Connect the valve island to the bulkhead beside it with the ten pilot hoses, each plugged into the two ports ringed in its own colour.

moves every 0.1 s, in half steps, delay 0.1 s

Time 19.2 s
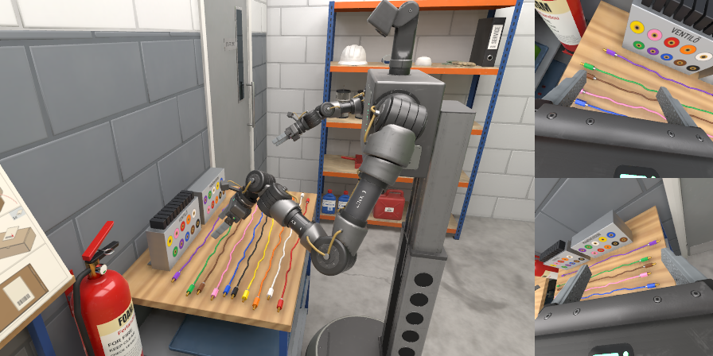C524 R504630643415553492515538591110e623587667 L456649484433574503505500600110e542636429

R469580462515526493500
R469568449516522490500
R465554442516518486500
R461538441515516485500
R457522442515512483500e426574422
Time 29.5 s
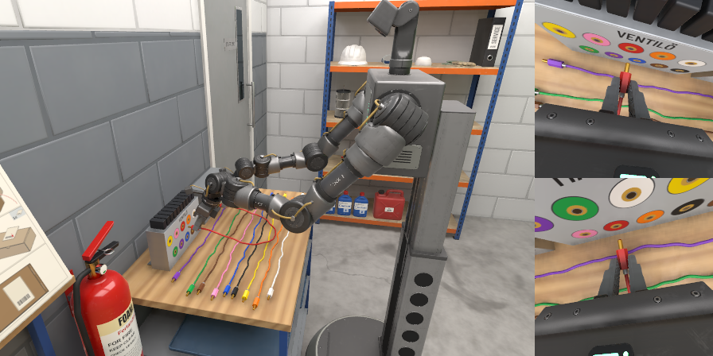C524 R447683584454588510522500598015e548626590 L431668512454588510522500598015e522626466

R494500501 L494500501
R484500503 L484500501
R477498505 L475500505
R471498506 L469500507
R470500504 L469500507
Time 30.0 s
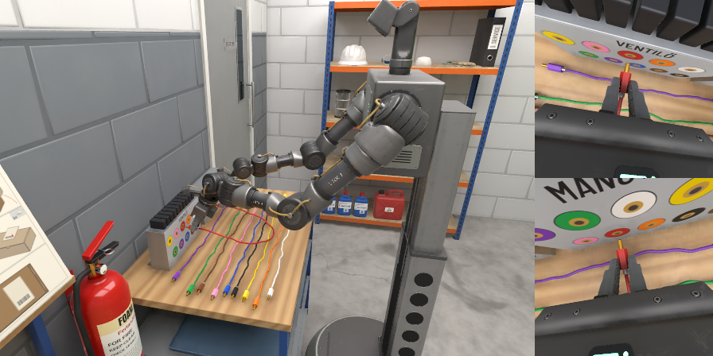C524 R444684584454588510522500598015e546624590 L428668513454588510522500598015e520624467

R472500504 L473498506
R475498505 L477498505500500502500
R475500507 L475500505
R471500508 L473500506
R469500507501500504500 L471500506501500504500
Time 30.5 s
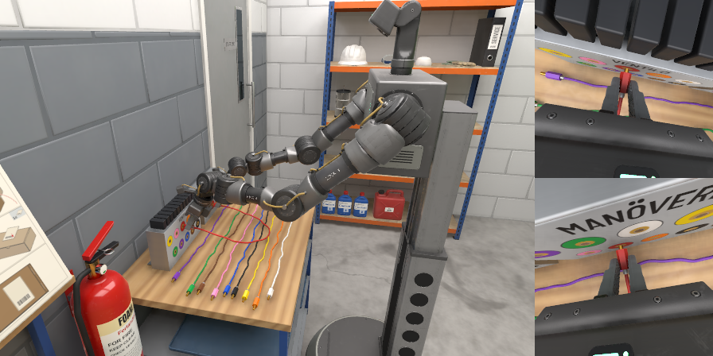C524 R440683585455589510522500598015e539618588 L424668514455589510522500598015e515619470

R463500508501500506500 L465500507501500506500
R459500509 L459500509
R457500511500500510500 L457500509504500507500
R455500512 L457500509504500509500
R461500508 L463500508
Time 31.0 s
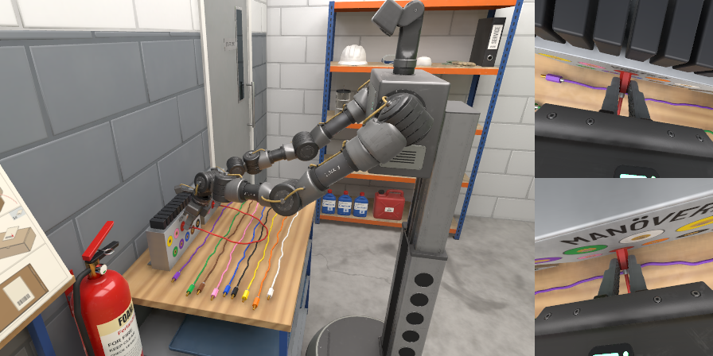C524 R438683586456589510521500598015e535613587 L422668514456589510522500598015e512616472

R459500509502502510500 L461500508
R457500509 L459500509
R455500510 L457500509
L455500510
hold
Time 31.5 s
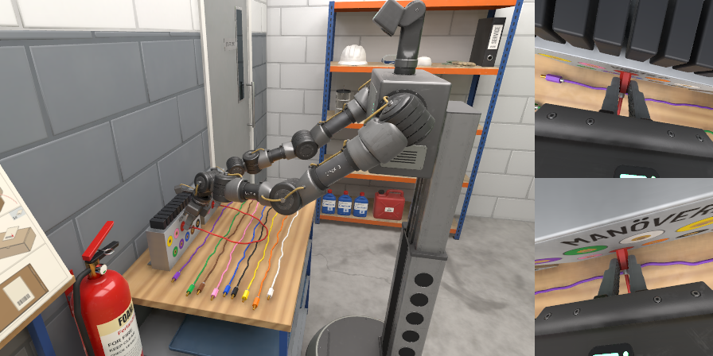C524 R438683586456589510522499598015e533611586 L422668514456589510522500598015e512615472

hold
R469500507500500510500 L471500506502500508500
R484500503500500508500 L484500503501500506500
R496500501499500506500 L498500500501500504500
R508500498498502502500 L508500498
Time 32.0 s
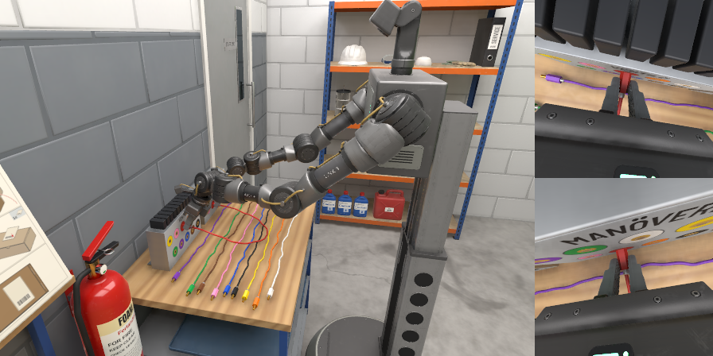C524 R438683586455589510521500598015e536615587 L422668514455589510522500598015e513617471

R508500498 L507500496
L507500496500500502500
hold
hold
R504498499500500500500 L504498499500500500500 B500500500
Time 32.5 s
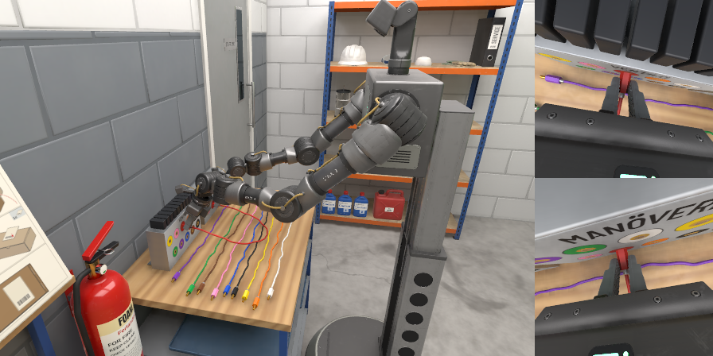C524 R438683586454589510522501598015e539618588 L422668514454588510522500598015e515620470

hold
hold
hold
R502498500 L502498500
hold
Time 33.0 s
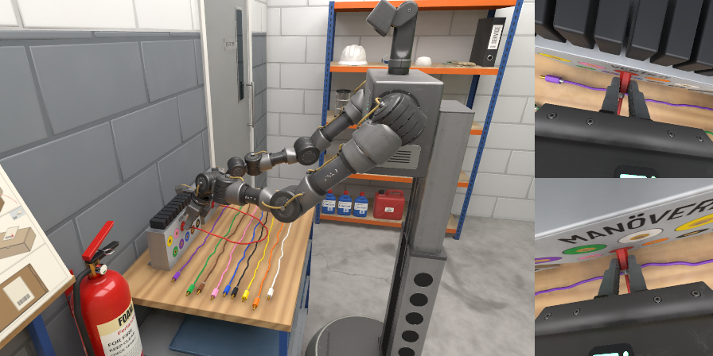C524 R438683586454588510522501598015e539618588 L422668514454588510522500598015e515620470

hold
hold
R502498500500500500510 L502498500500500500510
R502498500500500500507 L502498500500500500507
hold
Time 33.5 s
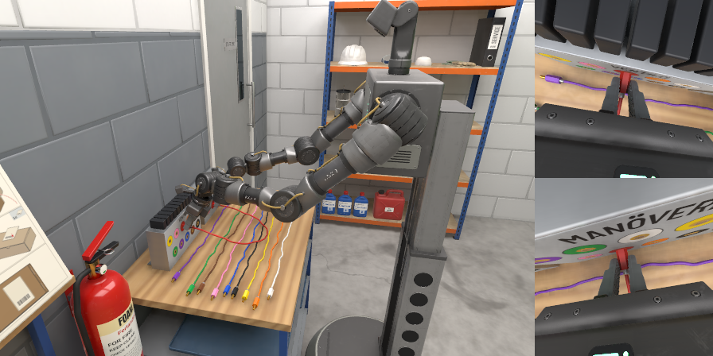C524 R438683586454589510522501598016e539618588 L422668514454588510522500598019e515620470

hold
R506498499 L506498499
R523492495 L523490495
R545480490502502500500 L545480488500498498500
R561462491502508500500 L560472483500490500500
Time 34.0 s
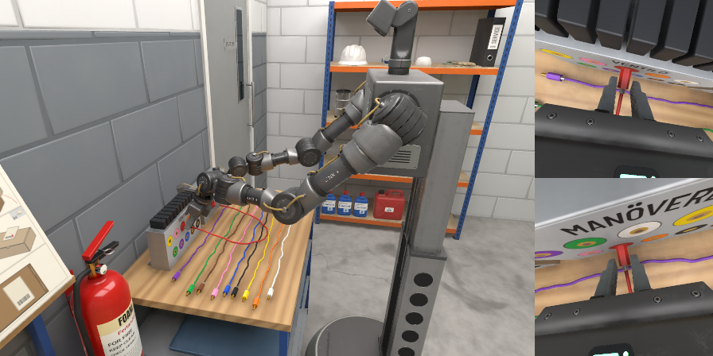C524 R442682585455589510522500598022e544623589 L426666513455589510522500598022e518623468

R564446493500516500505 L561468481500482500505
R557436498500528500500 L555476478500474500500
R550436504500536500500 L544482476500468500500
R549444510500538500500 L541492473500464500500
R555456517500540502500 L546498468502462502500
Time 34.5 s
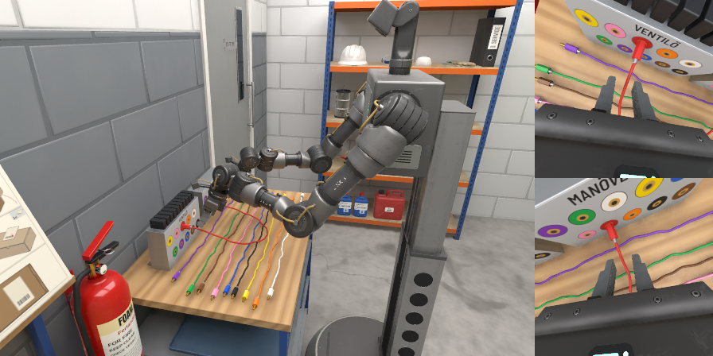C524 R455669584457588519540500592027e553629592 L438661508453588502503500600027e524629463

R567474527498540502500 L551504463502462502500
R575490535499540504500 L556510457503464503500
R583506544499540504500 L557516453503464503500
R584514548499540506500 L559522449505462505500
R586522549497540507500 L559522449505462505500
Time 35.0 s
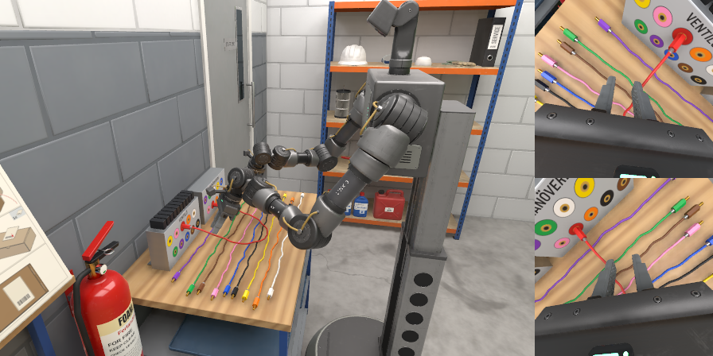C524 R472665591462587531567503574027e561632604 L451663498452587489472497596027e528632450

R586520549497540507500 L563522448505462505500
R588522549497540507500 L564524447505464503500
R588520547499540506500 L564524445505464503500
R588520547499538506500 L560522446503462505500
R588520547499538504500 L562522446503462505500
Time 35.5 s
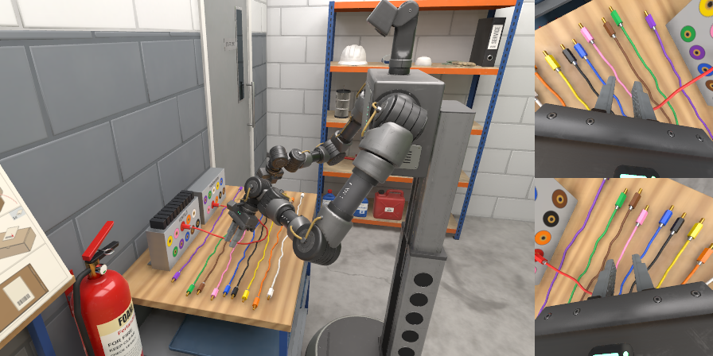C524 R494670603469586541588509547027e573631621 L466668485454586478444491583027e531632434

R586520547497538505500 L561524448503462505500
R588522547497540507500 L563524448505464503500
R590520548499540506500 L563522448505462505500
R590520546499540504500 L564522447505462503500
R589520544497538503500 L563522450505462505500
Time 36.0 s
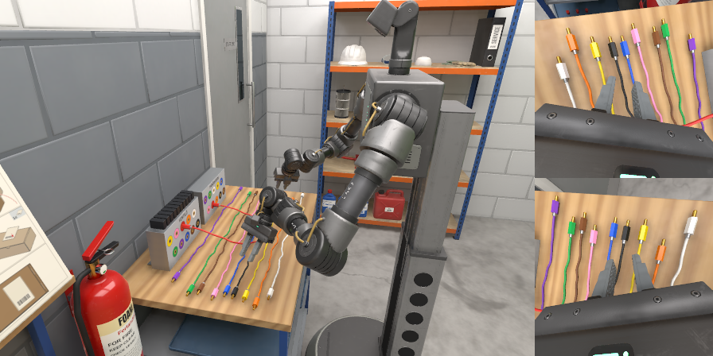C524 R515675615479585548598514517027e584627635 L481674473458585467422485561027e532628421

R587522545496538501500 L563524450507464503500
R589522544496538499500 L564524447507464503500
R584520541495536497500 L561522450507466503500
R573516534495530497500 L551518461505470503500
R552512526498522498500 L539514471504478501500
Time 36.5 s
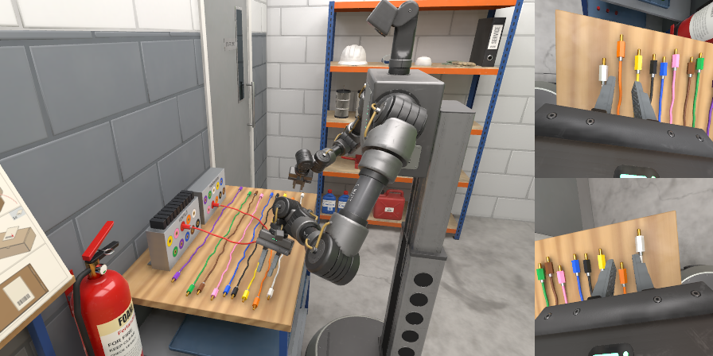C524 R536680625495587549598514485027e598624641 L496679460467586461408480534027e536626411

R528506515500512498500 L521508485502488502500
R509502506
hold
R500500500500500500500
R500500500
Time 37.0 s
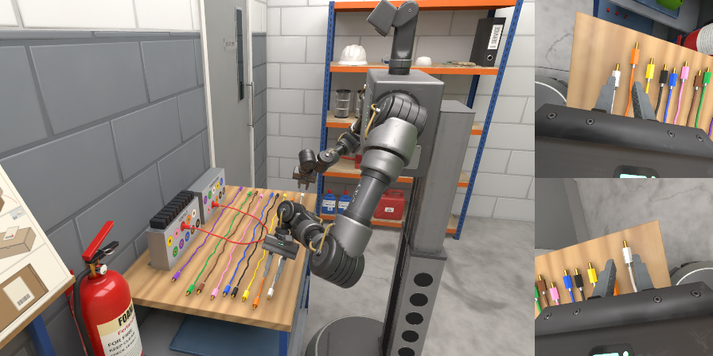C524 R541681627499587549597513478027e603624642 L500681458469586459406479527027e538625408

R500506502500500498500 L500506498499500496500
R498516502499500494500 L500516498498498488500
R499528504498500488500 L499528496496496480500
R497534507497498484500 L499536494495496475500
R500538508497498484500 L501538494495496477500
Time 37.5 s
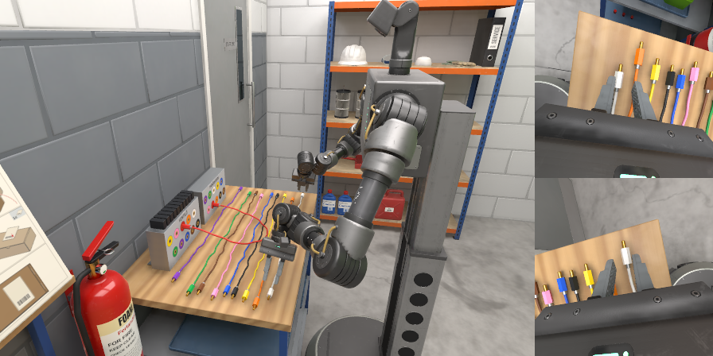C524 R541685628503588548597508478027e603626640 L500685457477588457404488525027e541628411

R502536508497498486500 L503536495496496480500
R501532504 L502532498497498486500
R500530502 L502530498
R500522500500500500500 L500522500
R500512500 L500512500
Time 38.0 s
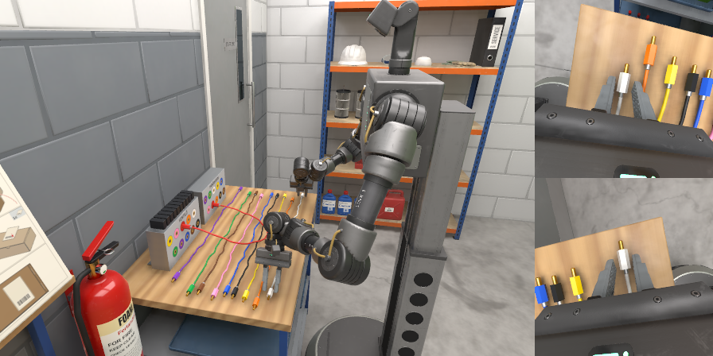C524 R541693629510588546598500479027e603631633 L500693456490588455403501524027e546634418

R500502500
hold
R500500500500500500473 L500500500500500500473
hold
hold
hold
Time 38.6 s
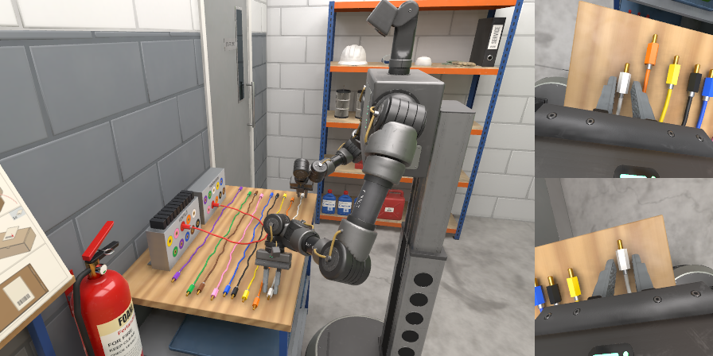C524 R541694629510588546598500478020e603632632 L500694456489588455403501524017e546635419

hold
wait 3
R500484498500494502500 L498484502499506506500
R495468495501488506500 L497468507501512512500
R490448492502480508500 L493448514502520518500
R483442485502472510500 L488442521504526520500
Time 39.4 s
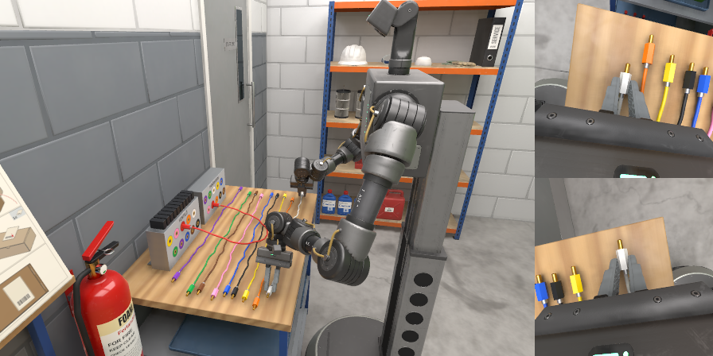C524 R541691629507588547598502482015e603630634 L499691457484588455404497527015e544633416

R465442479504466507500 L477442536502532518500
R445450471503462505500 L464450551501536512500
R425462465500462502500 L449462566499540504500
R412474463500460500500 L439474576498540498500
R406478461500460498500 L435478581497540495500
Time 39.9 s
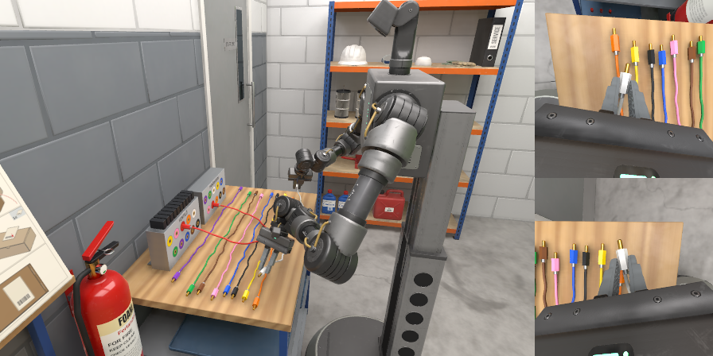C524 R531679624489587548599507510015e599625640 L493679466463585463416485552015e535627414

R406478461502460498500 L436478583495540495500
R407480458502460498500 L437480581497540497500
R407480458502460498500 L437480581497540497500
R407480458502460498500 L437480581497540497500
R405478459502460498500 L436478583495540497500
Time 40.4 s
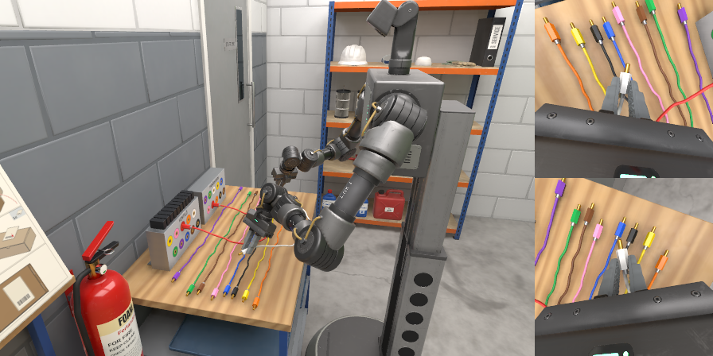C524 R508674614476587543591505542015e587630630 L477674486456586474437491577015e531630429

R405480459502458498500 L438480583496540499500
R407480458500460498500 L438480583497540497500
R409480458500460498500 L438480583497540497500
R409478458502460498500 L439478580497540497500
R407478458502458498500 L440478582498540498500
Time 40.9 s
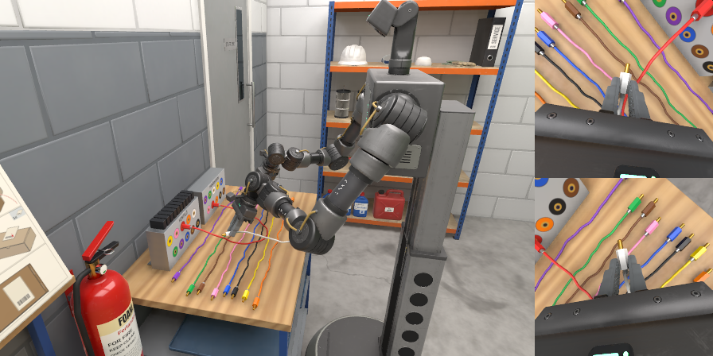C524 R485669604465588533572503570015e575635614 L462669506452587487466495594015e529632448

R409480458502460498500 L440480582498540498500
R409480456500460500500 L438478583498540498500
R409480458500460500500 L439480580495540497500
R412488461500460500500 L439488576497540497500
R418500468502462500500 L441500568498536498500
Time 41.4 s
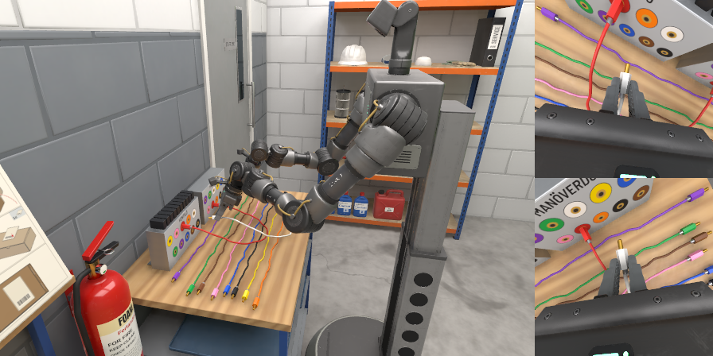C524 R463664594457588520544501590015e561634596 L447664526452588501499499600015e524628468

R435520481502470500500 L450518545500530500500
R454530494500478500500 L464528524500522500500
R480526502 L481524506
R494510501500496500500 L492510502
hold
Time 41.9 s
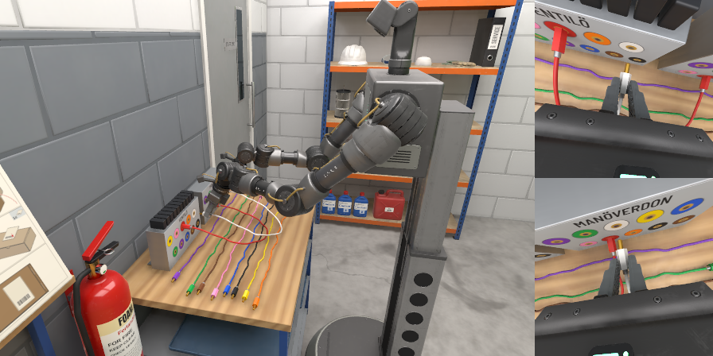C524 R448668590454588510522500598015e551628589 L436668537455588510522500598015e519621478

hold
L502498500500500500500
hold
L500500498
hold
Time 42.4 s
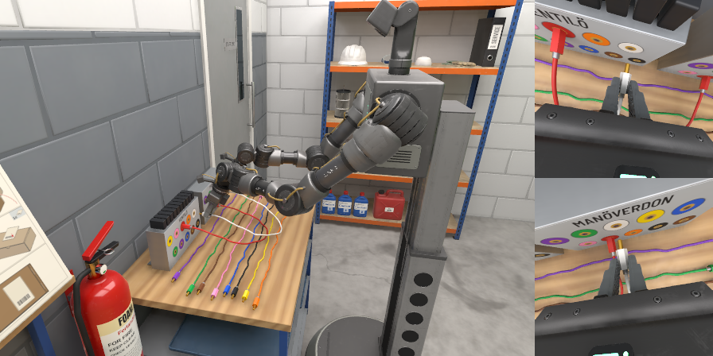C524 R448668590454588510522500598015e551628589 L436668537454588510522500598015e519621478

R500498500
R490498502 L490500502
R478500505 L478500505
R471500506500500502500 L471500506
R469500509 L468500505
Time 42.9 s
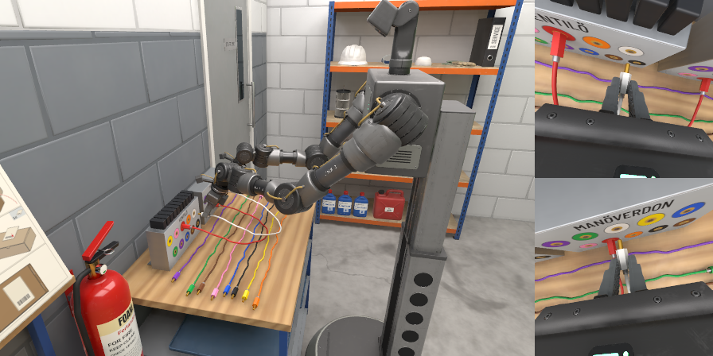C524 R447668590454588510522500598015e549627589 L435668537454588510521500598015e518619480

R473500508 L472500504
R475498505 L477498505
R477498507 L478498503498500502500
R473498508 L474500503
R471498508499500504500 L469500507501500504500
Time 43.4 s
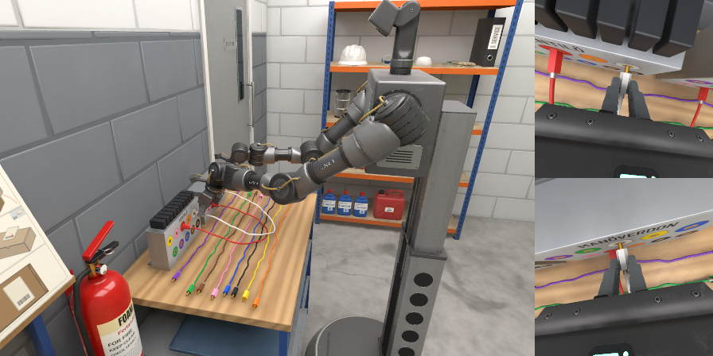C524 R442668591455589510522500598015e543622588 L430668538455589510522500598015e513613484

R467498509 L467500507
R463498510502502508500 L465500507503500505500
R459500511 L461500508
R457500511502502510500 L459500509502500510500
R459498511 L457500509
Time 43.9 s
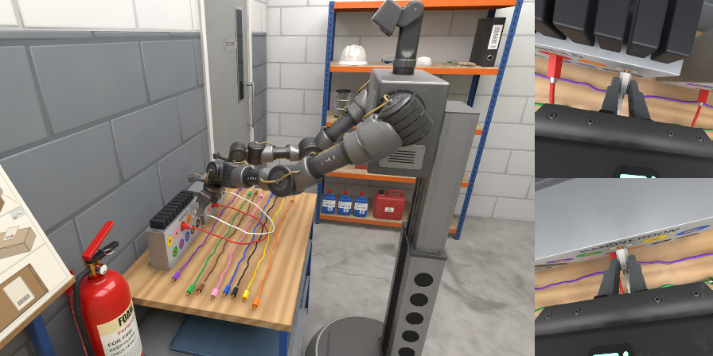C524 R440668592455589510522500598015e540619588 L428668538456589510522500597015e511608487

R461498510
R459498511 L463500508
L461500508
R457500511 L459500509
L457500509
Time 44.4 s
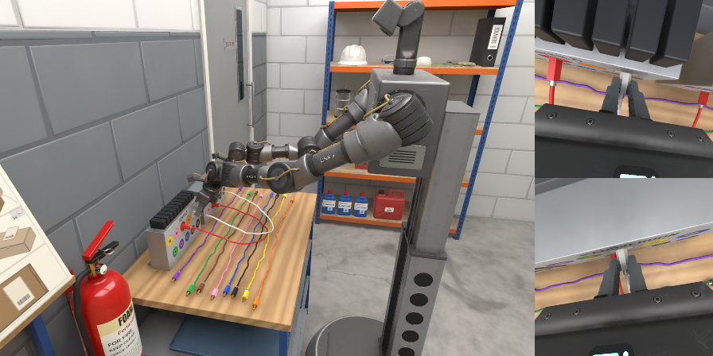C524 R440668592456589510522500598015e539618588 L427668538455589509522501597015e510607488

hold
hold
hold
R471498506 L473500506504500507500
R484498503500500508500 L486500501503500505500
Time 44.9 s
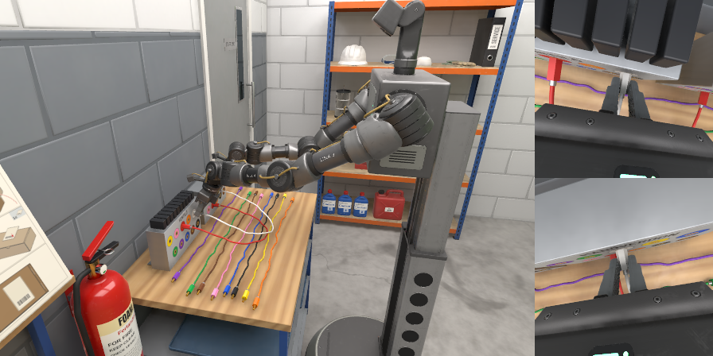C524 R440668592456589510522500598015e539619588 L427668538456589509522501598015e510607488

R496498501499500506500 L500500498503500503500
R506498499501500504500 L507500496
R508498498 L509500496
hold
hold
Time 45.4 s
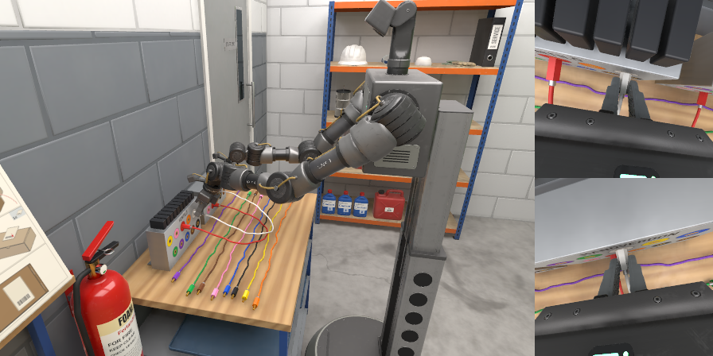C524 R440668592454588510522500598015e543622589 L427668538454588510522500598015e513612484

hold
R504496499 L504496499500500500500 B500500500
hold
hold
hold
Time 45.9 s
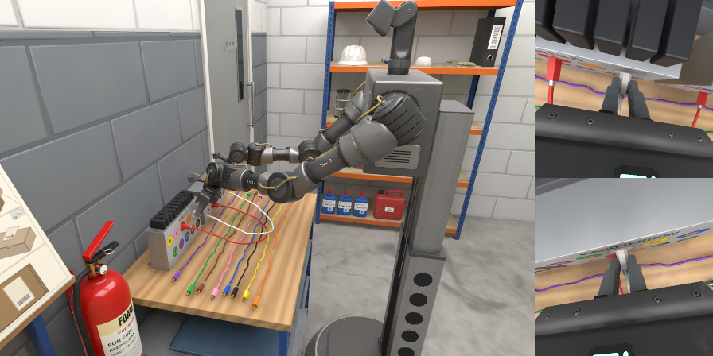C524 R440668592454588510522500598015e543622589 L427668538454588510522500598015e513612484

R502498500 L502498500
hold
hold
hold
R502498500500500500510 L502498500500500500510
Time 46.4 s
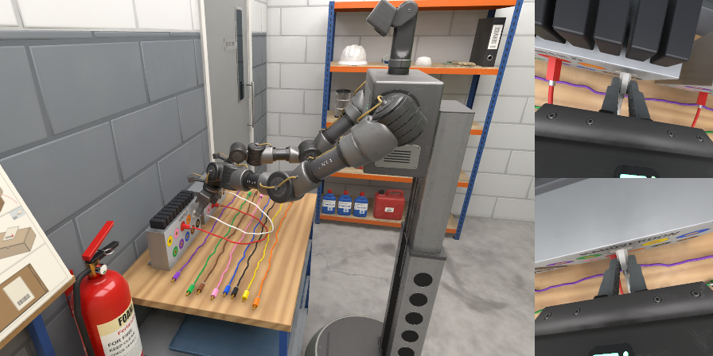C524 R440668592454588510522500598015e543622589 L427668538454588510522500598015e513612484

R502498500500500500507 L502498500500500500507
hold
hold
R506498499 L506498499
R525488495 L527490492
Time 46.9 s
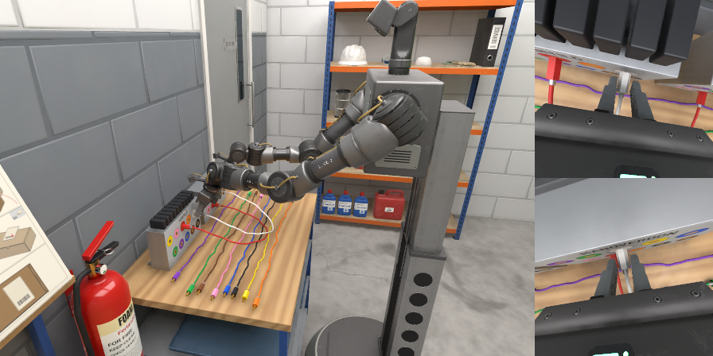C524 R440668592454588510522500598022e543622589 L428668539454588510522500598022e513612484

R549478492500504500500 L550478485500496498500
R565468490500514500500 L565470480500486498500
R570466493500524500505 L566466476500476500505
R563474499500534500500 L560474473500466500500
R559486506500540500500 L551484469500462500500
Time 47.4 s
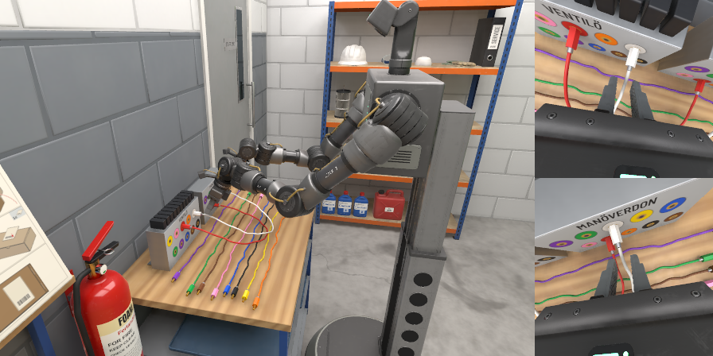C524 R452662590455588515532500595025e552629590 L440662534454588506512500599022e519621478

R556494513498542502500 L545494460500458500500
R559504516498542502500 L542502448502458502500
R566510521499540504500 L545508431503458503500
R570514524499540504500 L547516414503458505500
R573518527497540507500 L548520406505458505500
